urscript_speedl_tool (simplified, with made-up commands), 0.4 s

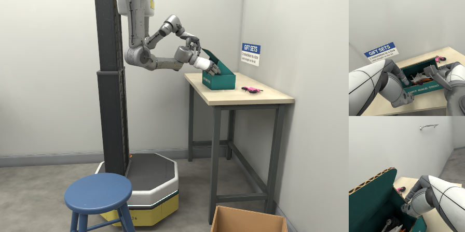R 254 242 1606, 71 57 41, 49 1 -87, 0, tips 17 42 134, 18 58 135, 7 49 68, -11 47 60. L 125 151 1720, 17 97 -19, -93 9 -37, 14, tips 15 -30 134, 17 -72 135, 7 -47 80, -11 -43 71. Base. Camera 1129, 0 30 95, 100 0 0

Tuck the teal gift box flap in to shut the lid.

right: speedl(in_tool([0.000, 0.001, 0.001, 0.00, 0.00, 0.00]), a=5)
right: rq_move(254)
right: set_thumb([0.000, 0.000, 0.000])
right: set_index([0.000, 0.000, 0.000])
right: set_middle([0.000, 0.000, 0.000])
right: set_ring([0.000, 0.000, 0.000])
left: speedl(in_tool([0.079, -0.010, -0.025, -0.24, -0.42, 0.44]), a=5)
left: rq_move(221)
left: set_thumb([0.000, 0.000, 0.000])
left: set_index([0.000, 0.000, 0.000])
left: set_middle([0.000, 0.000, 0.000])
left: set_ring([0.000, 0.000, 0.000])
set_base([0.000, 0.000, 0.000])
